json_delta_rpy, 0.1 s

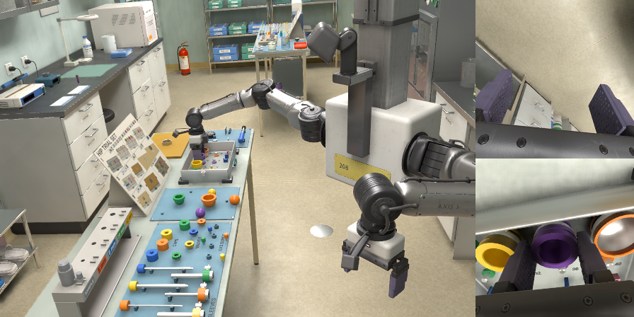R 157 -819 47, 0 0 -100, -70 -71 0, 52. L 525 358 264, 0 0 -100, 0 -100 0, 94. Base. Camera 1147 779 864, -55 -73 -42, -77 63 -8

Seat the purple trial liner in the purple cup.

{"right": {"grip": 0.71}}
